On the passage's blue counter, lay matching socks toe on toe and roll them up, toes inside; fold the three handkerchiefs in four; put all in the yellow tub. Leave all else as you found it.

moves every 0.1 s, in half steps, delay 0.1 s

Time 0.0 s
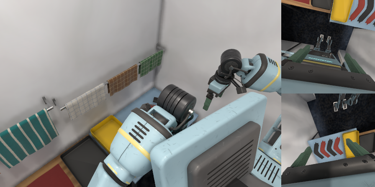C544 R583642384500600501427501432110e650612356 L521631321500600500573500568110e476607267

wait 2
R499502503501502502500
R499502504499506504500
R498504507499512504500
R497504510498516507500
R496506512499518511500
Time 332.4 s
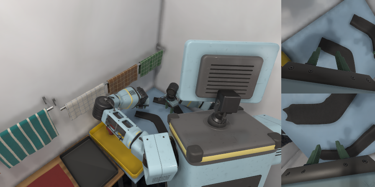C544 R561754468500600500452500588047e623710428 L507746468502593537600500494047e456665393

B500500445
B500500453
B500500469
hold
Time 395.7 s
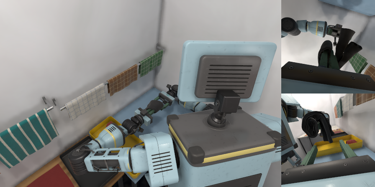C544 R531724451428500431431500572070e612713425 L526710434572505569431501572006e436693340

R482500485 L504500499500506500500
R479500482 L504500499500506500500
R476500479 L504500499500506500500
R475500475 L504500499
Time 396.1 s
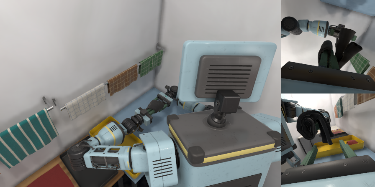C544 R527723448428500431431500572070e611714424 L527710434575505566434502575006e435688343

R472500474 L504500499500504500500
R469500472
R466500469
R466500467
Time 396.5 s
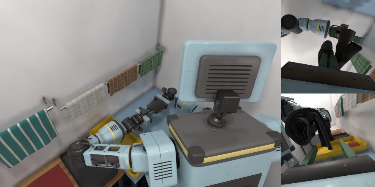C544 R521724442428500430430500572070e609717421 L528710433577505564436502577006e435687344

R465498465
R468500469
R481498481e494500496
R493500492e501498502
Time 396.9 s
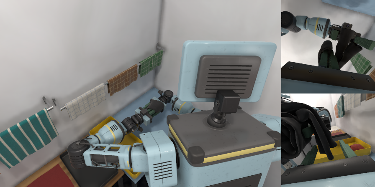C544 R514723435428500431431500572070e606719417 L528710433577505564436502577006e435687344

R500500500
hold
hold
hold
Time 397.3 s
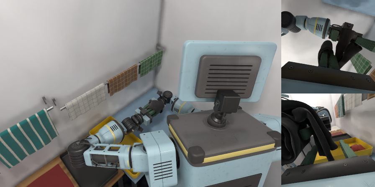C544 R513723434428500431431500572070e606719418 L528710433577505564436502577006e435686344

hold
hold
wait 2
R500500500500500500497
R502498499
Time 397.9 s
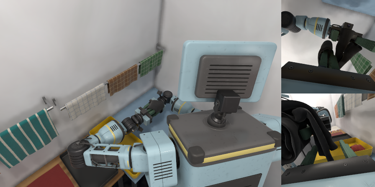C544 R513723434428500431431500572070e606719418 L528710433577505564436502577006e435686344

R504496499500500500497
R503496497
R503496497500500500497
hold
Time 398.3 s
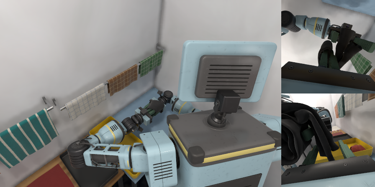C544 R513723434428500431431500572065e607720417 L528710433577505564436502577006e435686344

R504498499500500500497
hold
R502498499500500500497
hold
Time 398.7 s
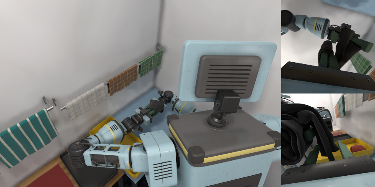C544 R514722434428500431431500572056e608720417 L528710433577505564436502577006e435686344

R500498500500500500497
hold
R500500500500500500497
hold
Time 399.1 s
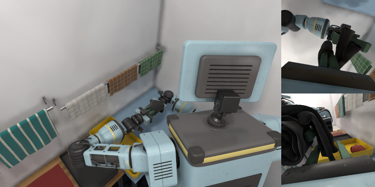C544 R514722434428500431431500572050e608720417 L528710433577505564436502577006e435686344

R500500500500500500497
hold
R500500500500500500497
hold
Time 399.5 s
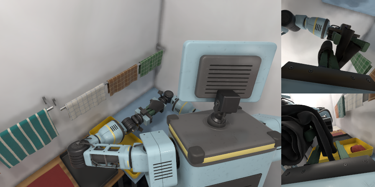C544 R514722434428500431431500572044e608720417 L528710433577505564436502577006e435686344

R500500500500500500497
hold
R499500498501500502497
hold
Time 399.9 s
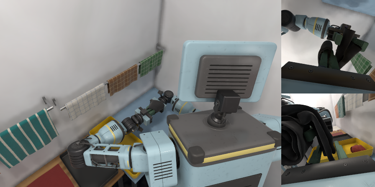C544 R514722434428500431431500572038e608720417 L528710433577505564436502577006e435686344

R500498500500500500497
hold
R500500500500500500497
hold
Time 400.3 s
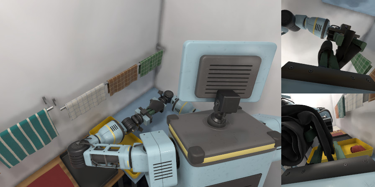C544 R514722434428500431431500572032e608720417 L528710433577505564436502577006e435686344

R500500500500500500497
hold
R500500500500500500497
hold
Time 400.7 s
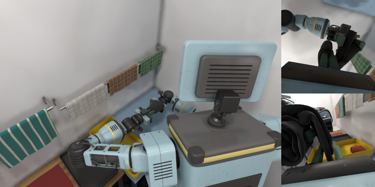C544 R514722434428500431431500572026e608720417 L528710433577505564436502577006e435686344

R500500500500500500497
hold
R500500500500500500497
hold
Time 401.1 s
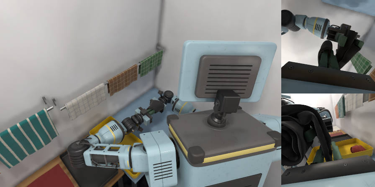C544 R514722434428500431431500572020e608720417 L528710433577505564436502577006e435686344

R500500500500500500497
hold
R500500500500500500497
hold
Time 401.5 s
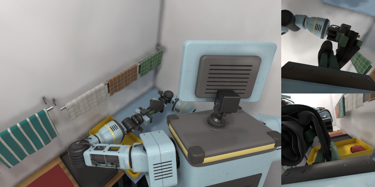C544 R514722434428500431431500572014e608720417 L528710433577505564436502577006e435686344

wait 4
R500500500500500500497
R500500500500500500496
hold
R500500500500500500497
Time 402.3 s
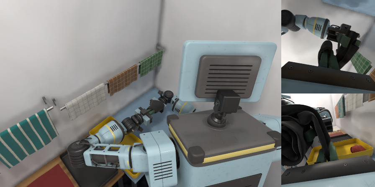C544 R514722434428500431431500572010e608720417 L528710433577505564436502577006e435686344

hold
hold
R502502499
R506506500
R508510499500500500496
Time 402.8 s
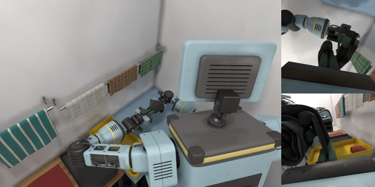C544 R514722434428500431431500572005e608721417 L528710433577505564436502577006e435686344

R508510499500500500497
R508510497
R508510497
R506508498
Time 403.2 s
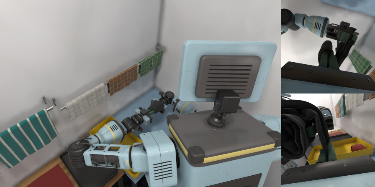C544 R516724433428500431431500572004e610722417 L528710433577505564436502577006e435686344

R503504501500500500509
hold
R500500500500500500509
hold
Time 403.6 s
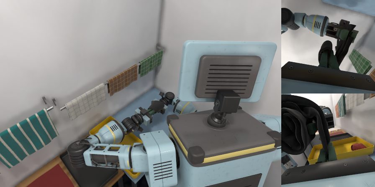C544 R517725433428500431431500572006e610723416 L528710433577505564436502577006e435686344

R500500500500500500509
L500500500508500506500
L500500500522498516500
R503498501 L500500500532498521500
L500498500535498522500
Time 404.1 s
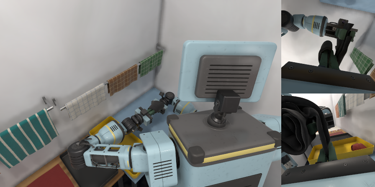C544 R517725433428500431431500572006e610723416 L528710434576504565435493576006e435688343

L498498501534496524500
L500498500534496524500
R502500499 L500498500534496524500
L498498501534496524500
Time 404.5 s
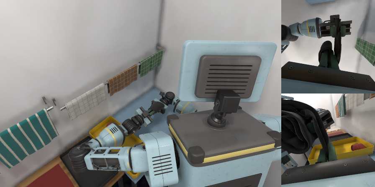C544 R517725433428500431431500572006e610723416 L527710433574501567438464569006e436693341

R503500501 L498498501534496524500
L501498502534496526500
R503500501 L501498502534496526500
R503500501 L498496501534494524500
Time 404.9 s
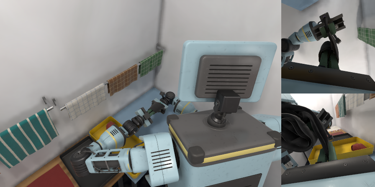C544 R517724433428500431431500572006e611723416 L527710434573498569444440558006e438697339

R503500501 L498496501532494525500
L500496500532494527500
L500496500532494527500
R503502501 L498498501532494527500
